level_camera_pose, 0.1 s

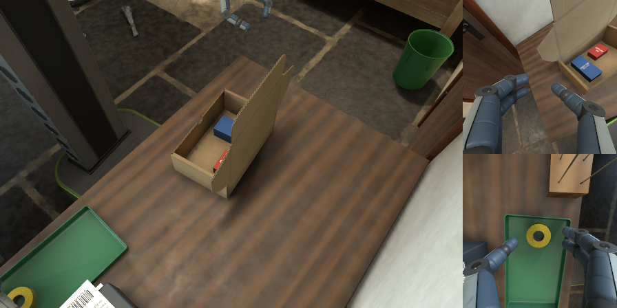R -424 665 87, -15 98 -15, -85 -5 53, 70, tips 0 -44 145, 12 43 147, -12 43 147. L 58 503 673, 55 63 -54, -83 41 -37, 35, tips 0 27 145, 12 -25 147, -12 -26 147. Base. Camera 745, 0 86 52, 100 -1 0
R394666272485598485415495553070t500500500i500500500m500500500 L515626418555563446417541463035t500500500i500500500m500500500 B500500500

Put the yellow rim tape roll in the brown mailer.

R395675273485598485415495553071
